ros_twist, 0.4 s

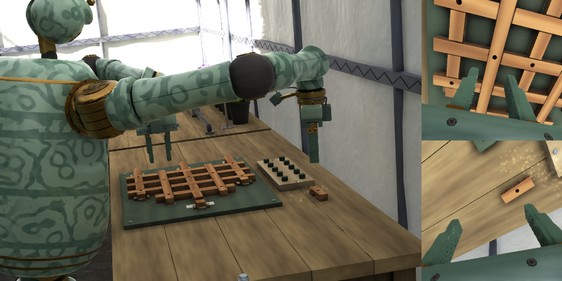R 555 -400 119, 0 0 -100, 76 65 0, 86. L 409 32 86, 1 0 -100, 85 -53 1, 37. Base. Camera -568 -1386 515, 62 75 -23, 75 -65 -10

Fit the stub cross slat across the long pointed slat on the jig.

right_twist: {linear: {x: 0.082, y: 0.061, z: -0.113}, angular: {x: 0.00, y: -0.01, z: 0.70}}
right_gripper: {position: 0.086}
left_twist: {linear: {x: 0.097, y: 0.232, z: 0.082}, angular: {x: 0.00, y: 0.00, z: 0.00}}
left_gripper: {position: 0.037}
cmd_vel: {linear: {x: 0.000, y: 0.000}, angular: {z: 0.000}}
